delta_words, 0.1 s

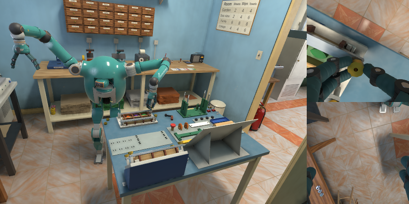R -817 397 1155, 0 100 0, 99 0 17, 126, tips 0 -75 146, 12 74 147, -12 74 147. L 49 723 1328, 0 100 -1, 69 1 72, 14, tips 0 15 145, 12 -16 146, -12 -16 147. Base. Camera 805, 4 45 89, 100 -9 0

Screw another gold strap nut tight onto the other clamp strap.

R right 0 L down 5 close 14t500488495i500509497m500512496 B500500500
